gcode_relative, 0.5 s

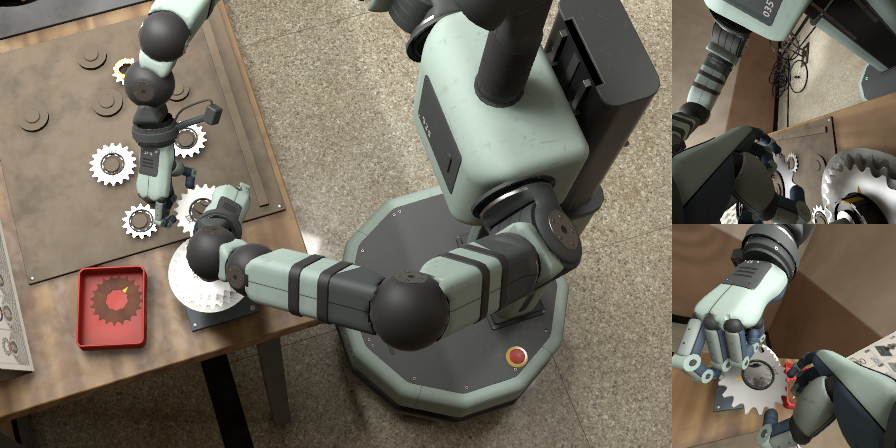R 513 -45 1012, -28 22 -93, 65 76 -1, 31, tips 13 10 91, 13 69 91, 5 37 63, -8 34 56. L 464 -3 1012, 25 -25 -94, 66 75 -2, 31, tips 13 -9 91, 13 -69 91, 5 -37 62, -8 -34 56. Base. Camera 506 592 2453, -13 -35 -93, -95 31 1

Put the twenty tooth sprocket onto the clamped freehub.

T1 G91 G1 X0.3 Y4.7 Z0.4 A-0.1 B0.0 C-1.4 S30.4
T2 G91 G1 X2.0 Y5.2 Z-0.2 A0.0 B-0.2 C-1.2 S30.2
